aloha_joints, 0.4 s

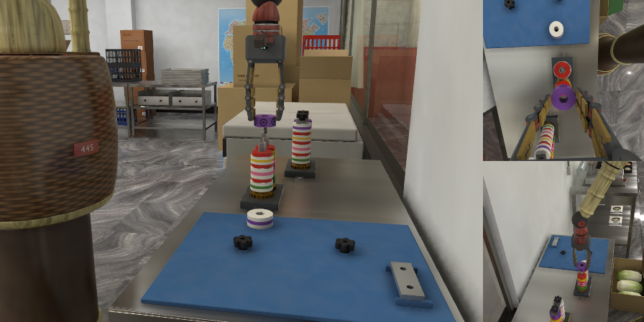R joints -42 19 40 91 0 30 -70, 427 357 215, 0 0 -100, -93 -37 0, 52. Torso joints 490. Base. Camera 935 -570 361, -51 82 -25, 85 53 0
[-0.730, 0.326, 0.705, 1.587, 0.004, 0.519, -1.218, 0.39, 0.490, 0.000, 0.000, 0.000]

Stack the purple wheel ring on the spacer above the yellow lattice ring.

[-0.730, 0.377, 0.726, 1.562, 0.004, 0.471, -1.218, 0.33, 0.490, 0.000, 0.000, 0.000]
